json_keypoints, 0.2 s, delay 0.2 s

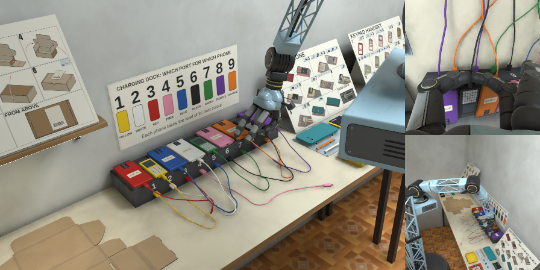R 620 -394 76, 13 22 -97, 28 93 25, 0, tips 0 -14 159, 30 111 168, 0 5 161, -30 104 172. Base. Camera 17 808 822, 52 -71 -48, -83 -55 -8
{"arm": {"points": [604.5, -421.0, 191.6, 617.1, -403.6, 73.1, 622.8, -385.1, 78.1], "thumb": [0.0, -13.5, 158.7], "index": [30.3, 111.1, 168.1], "middle": [0.0, 5.3, 161.3], "ring": [-30.3, 104.4, 171.7]}, "base": [0.0, 0.0, 0.000]}

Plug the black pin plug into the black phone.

{"arm": {"points": [611.6, -422.3, 192.3, 625.2, -405.0, 74.0, 630.8, -386.4, 79.0], "thumb": [0.0, -0.5, 150.7], "index": [30.3, 104.9, 171.3], "middle": [0.0, -14.6, 147.3], "ring": [-30.3, 99.4, 173.8]}}
